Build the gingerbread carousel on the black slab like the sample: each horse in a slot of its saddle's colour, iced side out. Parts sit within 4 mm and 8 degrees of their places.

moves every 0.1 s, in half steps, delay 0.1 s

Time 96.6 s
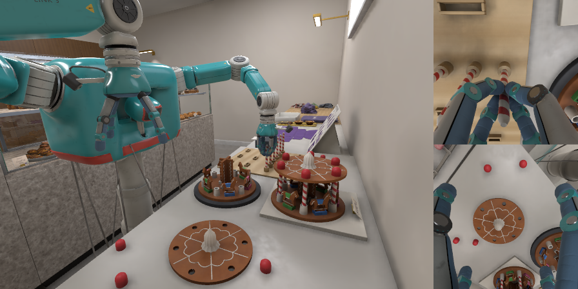C515 R458520355500600500545500589127t500427623i572500623m500572623r428500623e407480304 L549567463501600500523500403007t500508625i511500624m500488624r490500624e526479524

Lt500491494i489500493m500512493r512500492
Lt500487491i482500488m500519488r519500487
Lt500486491i480500487m500521487r520500486
L498494500
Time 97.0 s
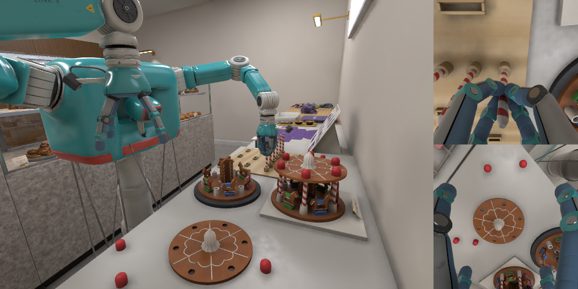C515 R458520355500600500545500589127t500427623i572500623m500572623r428500623e407480304 L549567463501600500523500403004t500507623i510500623m500489623r492500623e526479524

L498480500i481500488
L500464500
L499448496
L495438487
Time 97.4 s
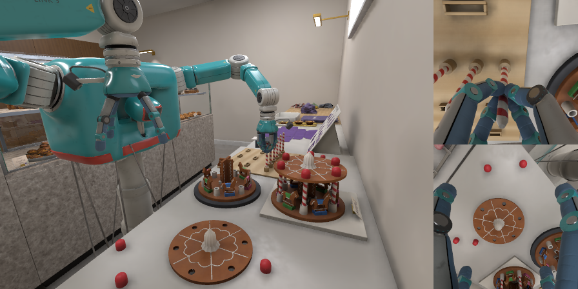C515 R458520355500600500545500589127t500427623i572500623m500572623r428500623e407480304 L549563463501600500523500403004t500506623i510500623m500489623r493500623e526478524

L484434462
L475440436500498500500
L465452417500496500500e508476439
L456466413e508480429
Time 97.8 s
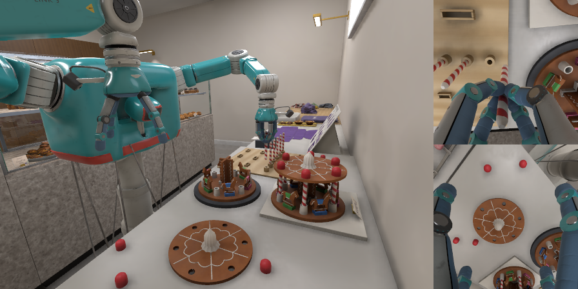C515 R458520355500600500545500589127t500427623i572500623m500572623r428500623e407480304 L545550453501600499524499403004t500506623i510500623m500489623r493500623e526472521

L448474415500496500500
L442476416500496500500
L436478419500496500500i481499488m501521487r518499488
L431482424500496500500
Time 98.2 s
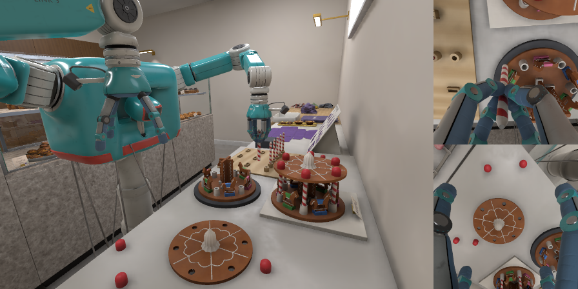C515 R458520355500600500545500589127t500427623i572500623m500572623r428500623e407480304 L534545434501600500527499404004t500506623i510500623m500489623r493500623e527469505

L425488432
L418490437498496500500e488490433
L413492444498496500500e485488436
L410492449500496500500e480486435
